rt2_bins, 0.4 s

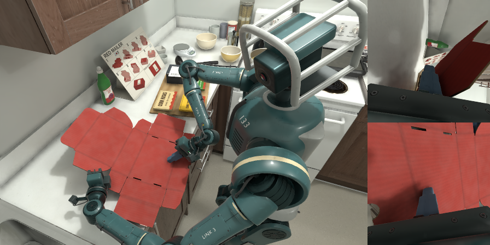R 383 2 19, 76 21 -62, 62 3 78, 0. L 637 126 73, 45 -89 -10, 0 -11 99, 0. Base. Camera 170 554 788, 19 -70 -69, -97 -23 -3

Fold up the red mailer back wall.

0 128 128 128 128 128 128 254 115 128 129 127 132 93 255 128 128 128
